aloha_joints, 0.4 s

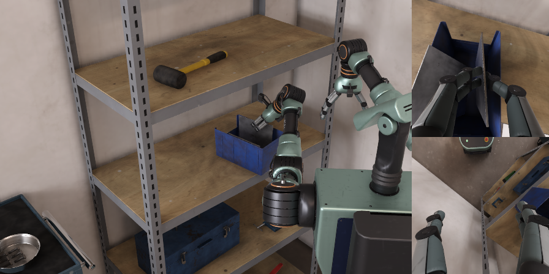R joints 106 -24 8 7 -113 -64, 623 19 272, 0 0 -100, 0 100 0, 126, tips 0 -75 146, 12 74 147, -12 74 147. L joints 65 -4 52 -34 -91 143, 766 317 139, 41 51 -76, 84 -54 8, 0, tips 0 11 146, 12 -3 145, -12 -3 144. Torso joints 703. Camera -1004 289 1153, 85 11 -52, 11 -99 -3
[1.142, -0.077, 0.910, -0.602, -1.584, 2.501, 0.00, 0.000, 0.011, 0.146, 0.012, -0.003, 0.145, -0.012, -0.003, 0.144, 1.855, -0.412, 0.136, 0.123, -1.964, -1.125, 1.00, 0.000, -0.075, 0.146, 0.012, 0.074, 0.147, -0.012, 0.074, 0.147, 0.703]

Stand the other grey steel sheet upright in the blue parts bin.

[1.160, -0.077, 0.908, -0.598, -1.599, 2.494, 0.00, 0.000, -0.015, 0.131, 0.012, 0.011, 0.138, -0.012, 0.016, 0.132, 1.888, -0.412, 0.077, 0.135, -1.935, -1.128, 1.00, 0.000, -0.075, 0.146, 0.012, 0.074, 0.147, -0.012, 0.074, 0.147, 0.703]
